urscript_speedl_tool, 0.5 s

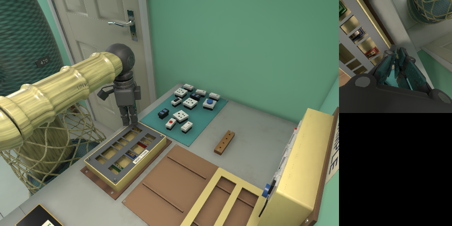R -160 482 551, -3 100 -1, -9 0 100, 7. Camera 1321, -2 64 77, 100 4 0

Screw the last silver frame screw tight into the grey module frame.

speedl(in_tool([-0.014, 0.029, 0.000, -0.04, 0.00, 1.88]), a=5)
rq_move(255)
